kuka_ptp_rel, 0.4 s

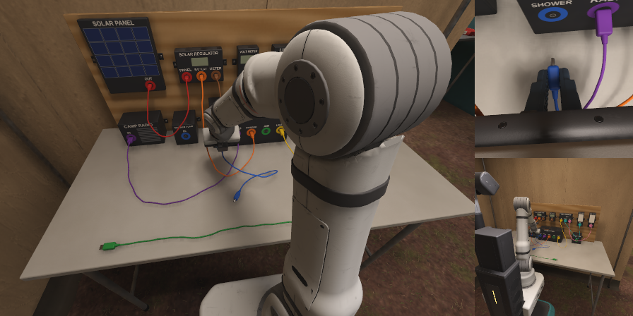R joints -17 8 121 -22 23 34, 557 117 76, 50 0 -87, 1 -100 1, 13. Torso joints 274. Base. Head -8 44. Camera 5 139 550, 71 -10 -70, -14 -99 0

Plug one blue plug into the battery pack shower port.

PTP_REL {A1 1.15, A2 2.72, A3 -3.26, A4 1.62, A5 0.19, A6 -2.55}
GRIP(0.0)
